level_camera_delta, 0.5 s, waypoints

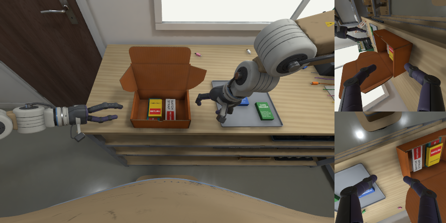R 157 455 296, -15 95 28, -91 -24 34, 61, tips 0 -39 146, 0 38 147. L -191 465 280, 83 43 36, -47 88 1, 65, tips 0 41 146, 0 -40 147. Base. Head 0 58. Camera 1401, 0 85 52, 100 0 0

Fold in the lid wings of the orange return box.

R498497518500497505490t500505500i500495500 L520487495501497493501t500500500i500500500 B500500500
